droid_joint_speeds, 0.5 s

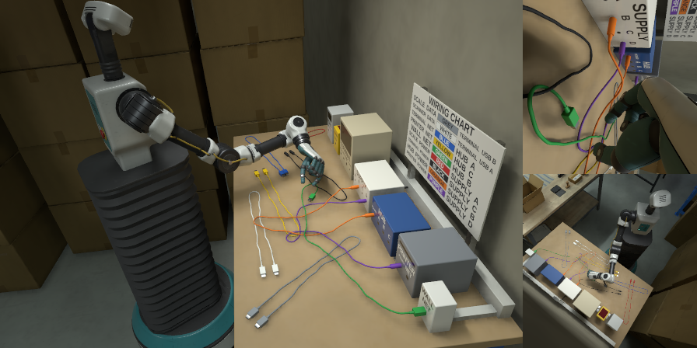R joints 40 5 54 -52 -104 36, 474 -419 911, -65 -32 -69, 44 -90 0, 15, tips 15 25 125, 16 68 125, 6 43 74, -10 40 66, -21 39 59. Torso joints 370. Base. Camera -225 -1278 1658, 43 73 -53, 82 -56 -10

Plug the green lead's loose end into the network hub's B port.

[0.07, 0.01, -0.17, 0.02, 0.08, 0.06, 0.84, 0.000, 0.000, 0.000, 0.000, 0.000, 0.000, 0.000, 0.000, 0.000, 0.000, 0.000, 0.000, 0.000, 0.000, 0.000, 0.000, 0.000, 0.000, 0.000]
